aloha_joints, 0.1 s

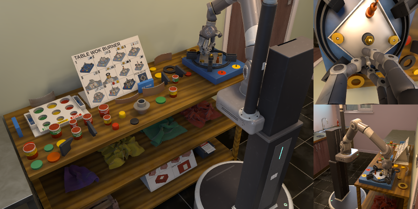R joints 28 38 13 88 -19 68 -129, 637 -156 88, 0 15 -99, -6 99 15, 7, tips 0 -11 174, 30 -2 173, 0 19 180, -30 -6 174. Torso joints 743. Base. Camera -755 1002 1010, 70 -39 -60, -51 -86 -4
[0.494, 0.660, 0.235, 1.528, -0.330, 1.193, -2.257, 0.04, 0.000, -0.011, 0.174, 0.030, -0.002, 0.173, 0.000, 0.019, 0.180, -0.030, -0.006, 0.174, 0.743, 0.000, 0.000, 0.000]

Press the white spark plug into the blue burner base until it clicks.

[0.493, 0.655, 0.235, 1.530, -0.331, 1.196, -2.257, 0.00, 0.000, -0.007, 0.173, 0.030, -0.002, 0.173, 0.000, 0.014, 0.179, -0.030, -0.006, 0.174, 0.743, 0.000, 0.000, -0.001]
